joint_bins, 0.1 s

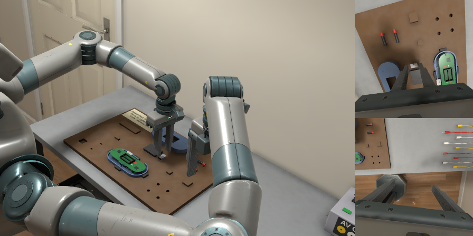R joints 123 66 -91 119 -63 108 -123, 443 -367 278, 0 0 -100, 0 -100 0, 128. L joints 97 22 -100 96 -84 82 -11, 608 56 50, -1 0 -100, -99 -10 1, 36. Torso joints 593. Base. Camera -91 -901 945, 52 66 -54, 81 -58 6

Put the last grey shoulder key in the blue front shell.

128 128 128 128 128 128 128 255 127 128 128 128 127 128 128 72 128 128 128 128
